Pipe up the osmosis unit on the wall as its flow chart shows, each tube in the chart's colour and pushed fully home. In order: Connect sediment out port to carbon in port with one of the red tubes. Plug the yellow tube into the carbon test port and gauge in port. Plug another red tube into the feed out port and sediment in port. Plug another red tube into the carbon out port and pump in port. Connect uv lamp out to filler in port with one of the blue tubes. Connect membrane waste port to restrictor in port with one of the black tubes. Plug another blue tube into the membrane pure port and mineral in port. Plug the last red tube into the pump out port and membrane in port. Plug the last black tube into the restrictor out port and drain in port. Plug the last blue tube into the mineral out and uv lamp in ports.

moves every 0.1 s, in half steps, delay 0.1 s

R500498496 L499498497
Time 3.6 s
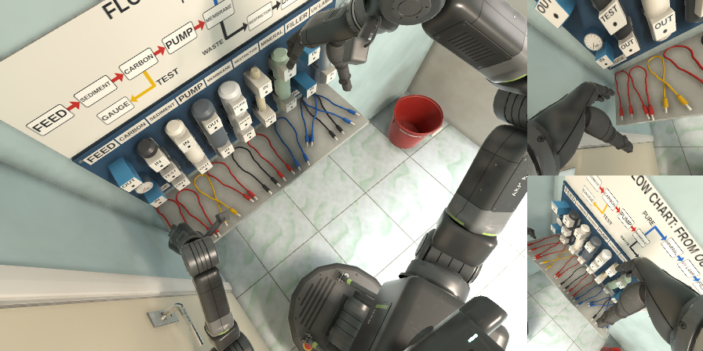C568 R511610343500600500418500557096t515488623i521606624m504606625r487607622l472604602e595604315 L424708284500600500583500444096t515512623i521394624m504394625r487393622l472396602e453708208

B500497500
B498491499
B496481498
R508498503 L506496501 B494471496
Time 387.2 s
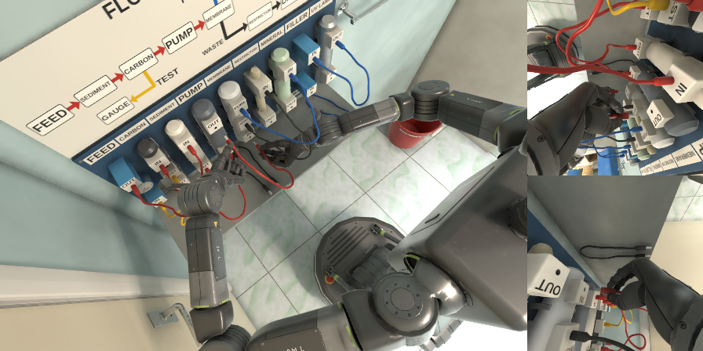C568 R474710355400495506494596473006t514535625i524555626m506556626r490543556l478542551e598684374 L455669338522514597499401514005t514465624i525447626m505443626r490457556l478458551e462651221

R503496499 L492496514
hold
hold
hold
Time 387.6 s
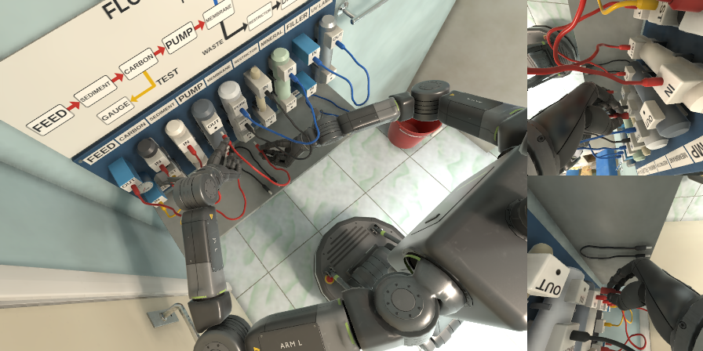C568 R474710355400495506494596473006t514535625i524555626m506556626r490543556l478542551e598684374 L454669340521513597499401514005t514465624i525447626m505443626r490457556l478458551e462652223

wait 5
R502498501502500501500t503523491i497488496m499489495 L503496502499498497500t503478492i496511496m500511495
R500498504504500500500t503524491 L501496506496496491500t503477491i496512495m500512494
R496498510506502501500 L498496511495494485500
R493498515507502500500t503524491i497487495 L494496513494492482500
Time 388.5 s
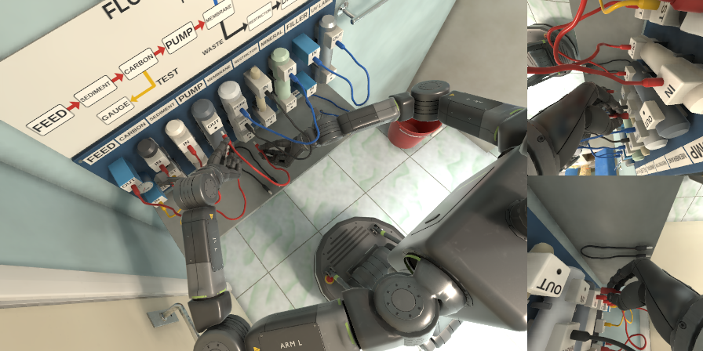C568 R473710355400495506493597475006t514535625i524555626m506556626r490543556l478542551e598684374 L453669341520514597495401515005t514465624i524447626m506443626r490457556l478458551e462652225

R490498515506500501500 L493496515495494485500
R489496517 L492496516
R490496515502500501500 L490498515
R493496515 L493498515
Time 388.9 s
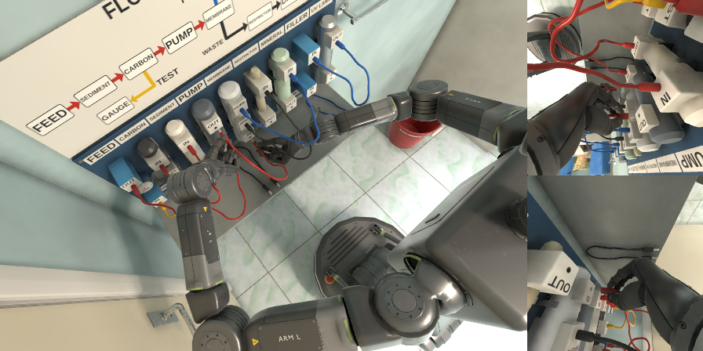C568 R471710359400494506493597478006t514535625i524555626m506556626r490543556l478542551e596683374 L451669344518515597486402518004t513465624i524447626m506443626r490457556l478458551e461653229

R495498511 L494498510
R497498508 L497496508
L497496508500498500500
R500498504
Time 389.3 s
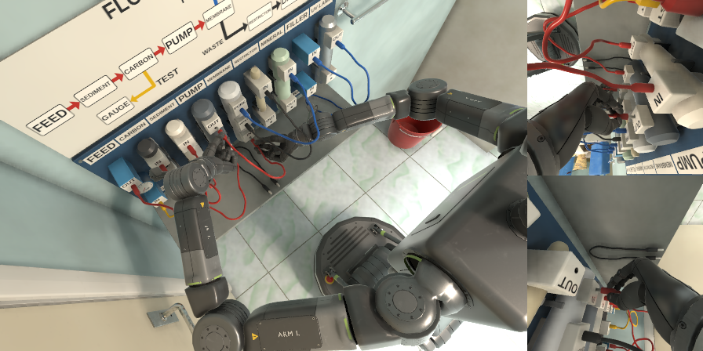C568 R470710360400494506493597478006t514535625i524555626m506556626r490543556l478542551e595682374 L450669345518515597486403518004t513464624i524447626m506442626r490457556l478458551e461653231

L499496506
hold
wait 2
L502496501
L508496495t505479493i498511496m500512495
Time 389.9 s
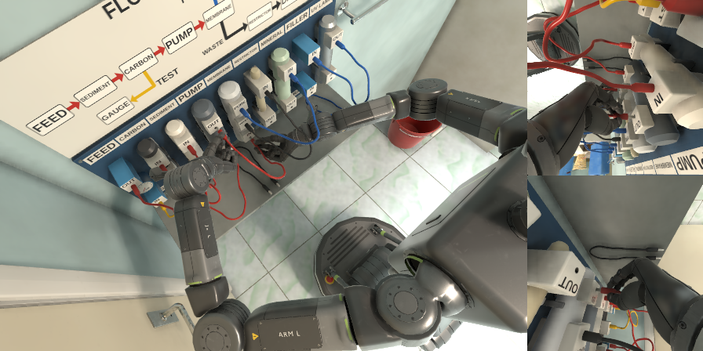C568 R470710360400494506493597478006t514535625i524555626m506556626r490543556l478542551e595682374 L450669345518516597486403518004t512464624i524447626m506442626r490457556l478458551e461653231

L512496489t505480493i498510496
L518496483t504480493
L514496485
L509498489
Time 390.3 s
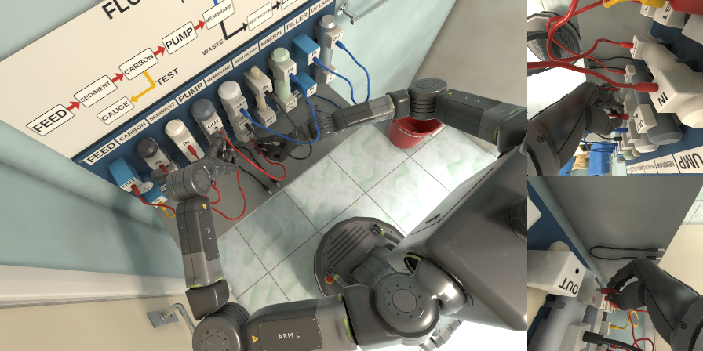C568 R470710360400494506493597478006t514535625i524555626m506556626r490543556l478542551e595682374 L452669343518515597486403518004t513464624i525448626m507442626r490457556l478458551e461652227

L505498496
hold
hold
hold
L502496501499500497500t504479492i496511496m498513494
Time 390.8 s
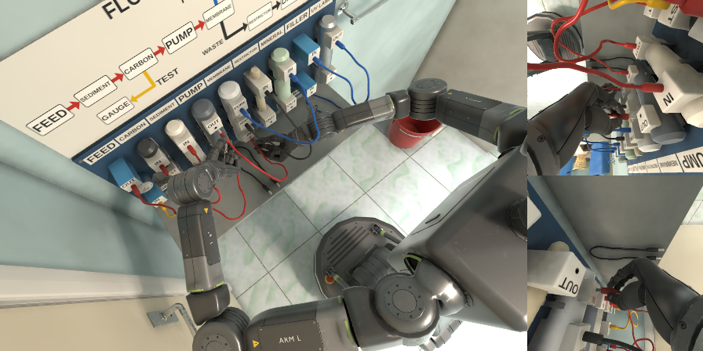C568 R470710360400494506493597478006t514535625i524555626m506556626r490543556l478542551e595682374 L452669342518515597486403518004t513464624i525448626m507442626r490457556l478458551e461652227

L499496502499500494500t504477491
L495496504497498493500i496512495
L494496506495498492500m499514494
L493496507497498493500
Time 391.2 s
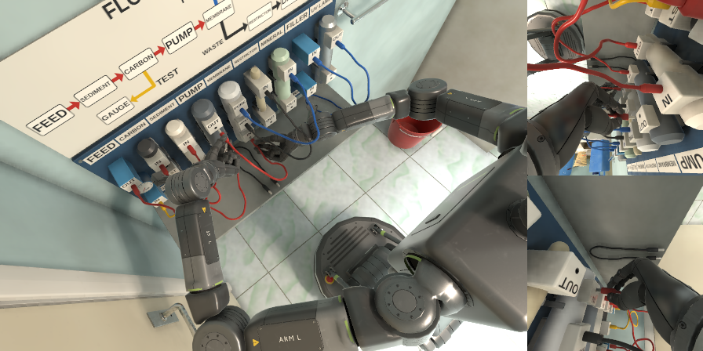C568 R470710360400494506493597478006t514535625i524555626m506556626r490543556l478542551e595682374 L451669342517516597483403519004t512464624i524448626m506442626r490457556l478458551e461652228

L494496510498498496500
L494496510
L495496511
L497498508500500500500
